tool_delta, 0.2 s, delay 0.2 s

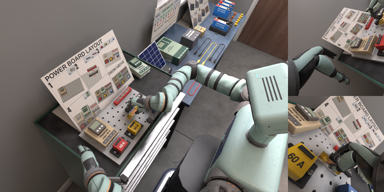R 26 775 524, -14 98 10, -82 -17 54, 20, tips 12 23 104, 18 56 105, 4 55 105. L -135 693 249, -30 91 30, 46 41 -79, 77, tips 13 6 105, 18 -84 106, 3 -84 106. Base. Camera 830, 8 78 62, 100 -10 0

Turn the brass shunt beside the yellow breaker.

R500498513500500500490t500502500i500492500m500493500 L500500500500500500499t500500500m500500500 B500500500
